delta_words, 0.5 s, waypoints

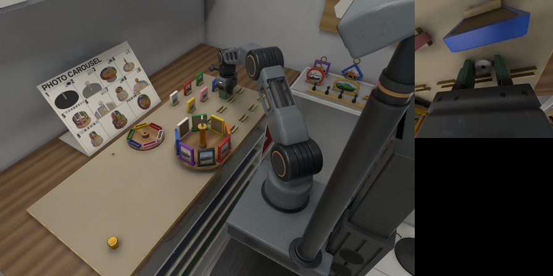R 82 746 1087, 0 100 0, 61 0 79, 40. Base. Camera 770, -1 69 72, 100 1 0

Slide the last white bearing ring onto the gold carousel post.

R up 5 near 1 close 19 B500500500
